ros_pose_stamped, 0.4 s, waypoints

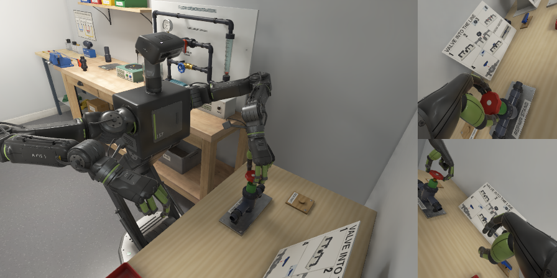R 406 -323 220, 31 14 -94, 86 38 34, 30, tips 15 24 124, 24 69 125, 7 70 125, -10 40 66, -21 39 60. L 502 33 176, 0 0 -100, -83 56 0, 49, tips 14 -10 125, 24 -74 125, 6 -74 125, -10 -42 56, -22 -41 51. Base. Camera 773 -592 713, -52 68 -51, 77 64 5
right_pose: {position: {x: 0.4065, y: -0.3232, z: 0.2204}, orientation: {x: 0.539, y: 0.824, z: 0.145, w: 0.094}}
right_gripper: {position: 0.0300}
right_thumb: {thumb_x: 0.0150, thumb_y: 0.0244, thumb_z: 0.1244}
right_index: {index_x: 0.0241, index_y: 0.0693, index_z: 0.1253}
right_middle: {middle_x: 0.0067, middle_y: 0.0696, middle_z: 0.1249}
right_ring: {ring_x: -0.0097, ring_y: 0.0402, ring_z: 0.0656}
right_little: {little_x: -0.0211, little_y: 0.0394, little_z: 0.0595}
left_pose: {position: {x: 0.5015, y: 0.0333, z: 0.1759}, orientation: {x: -0.471, y: 0.882, z: 0.001, w: 0.002}}
left_gripper: {position: 0.0491}
left_thumb: {thumb_x: 0.0140, thumb_y: -0.0102, thumb_z: 0.1245}
left_index: {index_x: 0.0237, index_y: -0.0742, index_z: 0.1253}
left_middle: {middle_x: 0.0060, middle_y: -0.0744, middle_z: 0.1252}
left_ring: {ring_x: -0.0102, ring_y: -0.0419, ring_z: 0.0559}
left_little: {little_x: -0.0218, little_y: -0.0415, little_z: 0.0508}
base: {forward: 0.0000, left: 0.0000, turn_left: 0.000}

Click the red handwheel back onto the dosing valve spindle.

right_pose: {position: {x: 0.4059, y: -0.3232, z: 0.2206}, orientation: {x: 0.539, y: 0.824, z: 0.145, w: 0.094}}
right_thumb: {thumb_x: 0.0150, thumb_y: 0.0245, thumb_z: 0.1244}
right_index: {index_x: 0.0241, index_y: 0.0691, index_z: 0.1252}
right_ring: {ring_x: -0.0098, ring_y: 0.0401, ring_z: 0.0655}
right_little: {little_x: -0.0215, little_y: 0.0393, little_z: 0.0589}
left_pose: {position: {x: 0.5030, y: 0.0315, z: 0.1738}, orientation: {x: -0.471, y: 0.882, z: 0.002, w: 0.002}}
left_gripper: {position: 0.0344}
left_thumb: {thumb_x: 0.0181, thumb_y: -0.0452, thumb_z: 0.1166}
left_index: {index_x: 0.0217, index_y: -0.0577, index_z: 0.1214}
left_middle: {middle_x: 0.0058, middle_y: -0.0586, middle_z: 0.1204}
left_ring: {ring_x: -0.0105, ring_y: -0.0420, ring_z: 0.0558}
left_little: {little_x: -0.0214, little_y: -0.0415, little_z: 0.0506}
base: {forward: 0.0000, left: 0.0001, turn_left: 0.000}
